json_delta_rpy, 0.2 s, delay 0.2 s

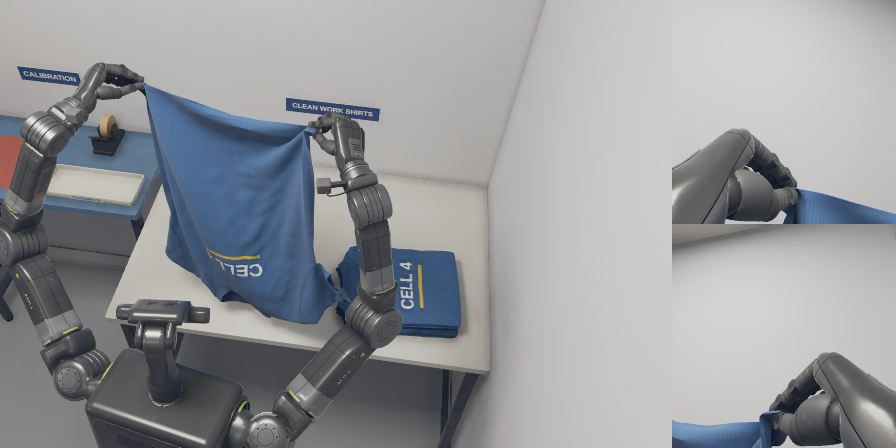R 507 -157 1547, 48 80 -36, 64 -4 77, 0, tips 14 41 125, 22 51 126, 5 51 126, -13 47 122, -28 49 110. L 507 247 1551, 70 -60 -38, -66 -35 -66, 0, tips 15 -41 125, 20 -53 126, 6 -49 126, -12 -47 122, -28 -49 109. Base. Camera -467 -479 2444, 63 17 -76, 31 -95 4

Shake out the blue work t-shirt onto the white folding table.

{"right": {"position": {"x": 0.6, "y": 0.1, "z": -0.2}}, "left": {"position": {"x": 0.6, "y": 0.1, "z": -0.2}}}
